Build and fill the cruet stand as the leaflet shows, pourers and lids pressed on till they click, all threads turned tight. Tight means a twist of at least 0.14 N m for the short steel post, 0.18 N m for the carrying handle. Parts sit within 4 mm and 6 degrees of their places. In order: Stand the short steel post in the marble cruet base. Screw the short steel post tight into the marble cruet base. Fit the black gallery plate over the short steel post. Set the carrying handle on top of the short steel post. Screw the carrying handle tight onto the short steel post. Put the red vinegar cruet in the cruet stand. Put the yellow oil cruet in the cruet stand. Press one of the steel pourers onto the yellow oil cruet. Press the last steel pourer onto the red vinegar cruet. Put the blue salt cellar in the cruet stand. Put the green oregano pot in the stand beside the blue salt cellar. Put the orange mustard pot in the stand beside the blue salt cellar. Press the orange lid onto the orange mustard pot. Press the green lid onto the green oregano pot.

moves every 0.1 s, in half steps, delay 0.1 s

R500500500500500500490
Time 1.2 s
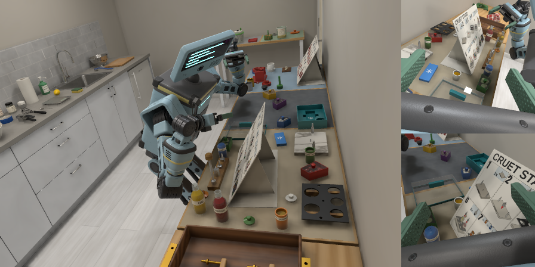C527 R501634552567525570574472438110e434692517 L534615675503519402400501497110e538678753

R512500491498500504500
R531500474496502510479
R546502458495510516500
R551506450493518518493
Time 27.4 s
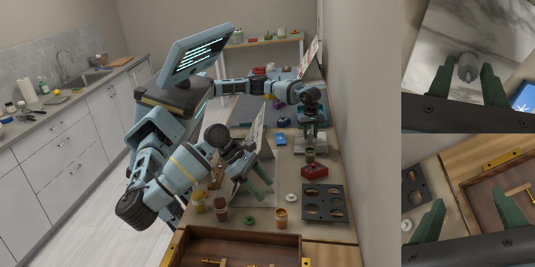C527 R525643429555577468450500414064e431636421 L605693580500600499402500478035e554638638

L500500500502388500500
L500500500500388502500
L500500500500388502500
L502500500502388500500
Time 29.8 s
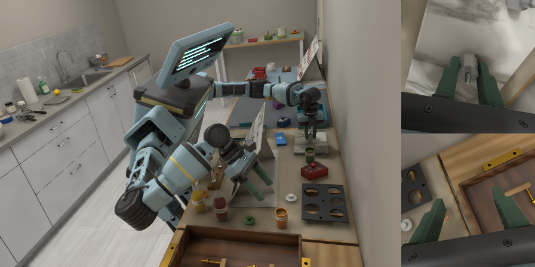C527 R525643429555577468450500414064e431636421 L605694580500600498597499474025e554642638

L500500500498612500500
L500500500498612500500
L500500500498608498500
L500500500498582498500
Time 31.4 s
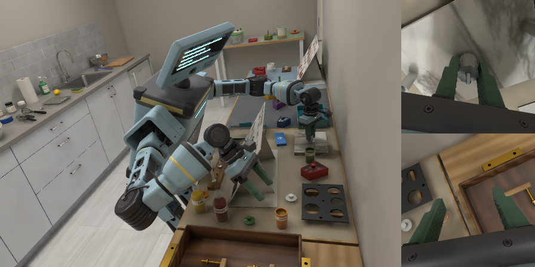C527 R525643429555577468450500414064e431636421 L605694580501600499415500448025e554638638

L500500502500536500500
L500500502500536502500
L500500502500542502500
L500500502500568500500
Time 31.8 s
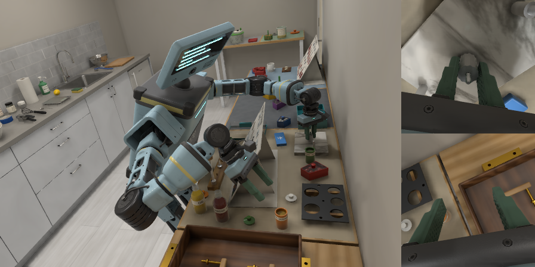C527 R525643429555577468450500414064e431636421 L605694580500600498404500474025e554638638

L500500502498594500500
L500500502498608500500
L500500502500606500500
L500500502500582500500
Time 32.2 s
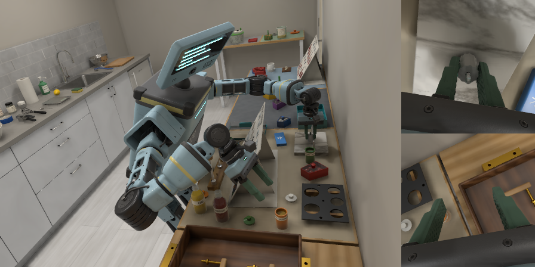C527 R525643429555577468450500414064e431636421 L605694580500600498409501541025e554637638

L502500502500554500500
L502500502500540500500
L502500502500536500500
L502500502500536500500
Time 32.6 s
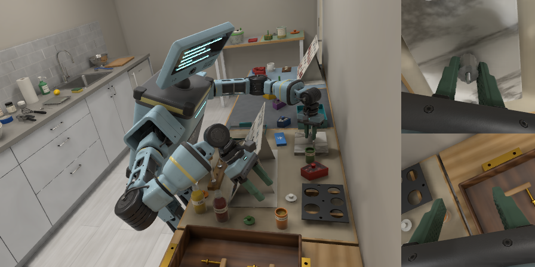C527 R525643429555577468450500414064e431636421 L605694580500600498433501574025e554637638

L502500502500542498500
L502500502498566498500
L502500502498594500500
L502500502498608500500
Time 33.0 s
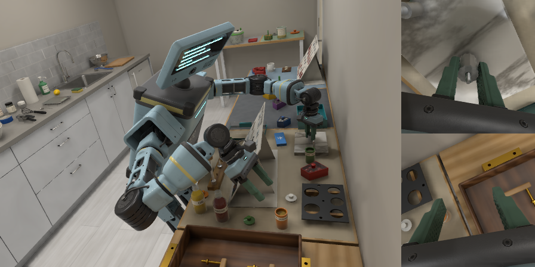C527 R525643429555577468450500414064e431636421 L605694580500600499469501595025e555637638

L502500500498612498500
L502500500498612498500
L502500500498604500500
L502500500498566500500
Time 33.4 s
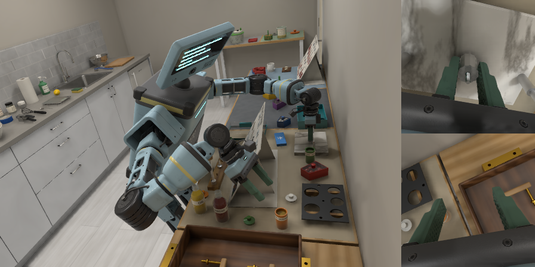C527 R525643429555577468450500414064e431636421 L605694580500600499548501588025e555636638

hold
L500500500498504500500
hold
hold
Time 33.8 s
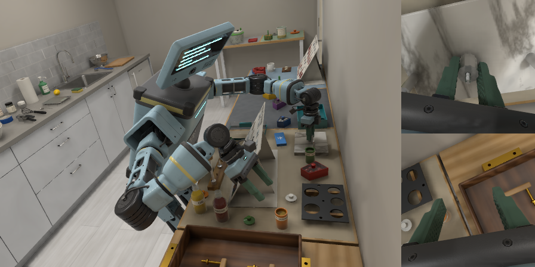C527 R525643429555577468450500414064e431636421 L605694580500600499564501577025e555636638

L502500500500454502511e500496500
L502500500500408502500
L500500500500388502500
L498500500502388502500
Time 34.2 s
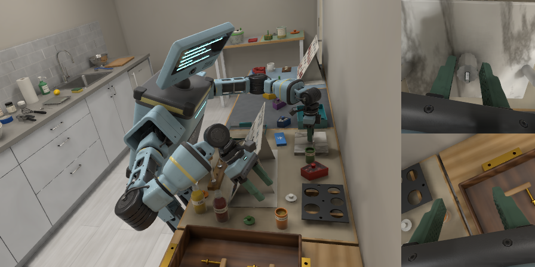C527 R525643429555577468450500414064e431636421 L605694580500600498526501596036e555636638

L500500500502388500500
L500498498502388500500
L500500500502388502500
L500500500502388502500
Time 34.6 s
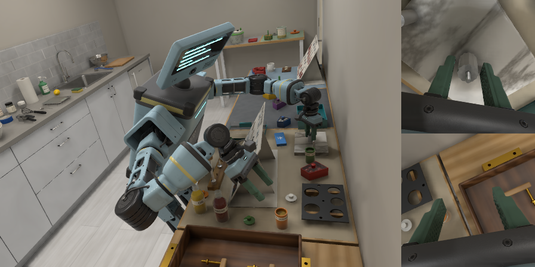C527 R525643429555577468450500414064e431636421 L605694580500600499447501585036e555637638

L500500500502388500500
L500500500500390500500
L500502500500388500500
L500500500502388500500
